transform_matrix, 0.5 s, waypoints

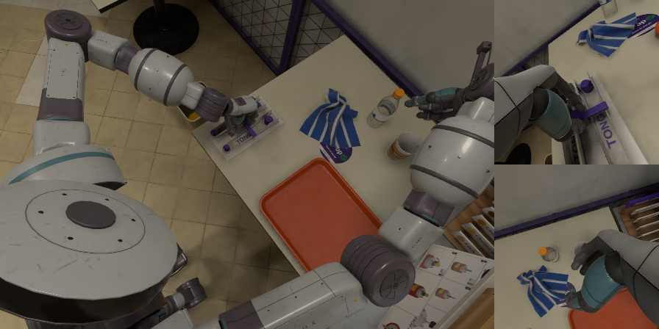R 956 -41 1110, -28 56 -78, 68 -46 -57, 46, tips 21 25 153, 34 91 155, 9 91 154. L 608 304 807, 1 0 -100, -99 -12 -1, 11, tips 20 -41 152, 34 -72 155, 7 -73 154. Base. Camera 287 -149 1884, 21 26 -94, 84 -54 3
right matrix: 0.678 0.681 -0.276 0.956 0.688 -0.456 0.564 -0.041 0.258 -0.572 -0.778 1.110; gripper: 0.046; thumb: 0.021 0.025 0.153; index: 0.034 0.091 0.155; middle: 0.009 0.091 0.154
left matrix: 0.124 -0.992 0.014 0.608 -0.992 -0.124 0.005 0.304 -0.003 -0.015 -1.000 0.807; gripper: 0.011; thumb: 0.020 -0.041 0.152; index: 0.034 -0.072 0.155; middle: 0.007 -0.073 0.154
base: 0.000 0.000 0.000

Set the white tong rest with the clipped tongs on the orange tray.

right matrix: 0.678 0.681 -0.277 0.958 0.689 -0.456 0.563 -0.040 0.257 -0.573 -0.778 1.109; index: 0.034 0.092 0.155; middle: 0.009 0.092 0.154
left matrix: 0.128 -0.992 0.005 0.608 -0.992 -0.128 0.001 0.305 0.000 -0.005 -1.000 0.833; gripper: 0.001; thumb: 0.025 -0.070 0.141; index: 0.031 -0.057 0.149; middle: 0.008 -0.057 0.147
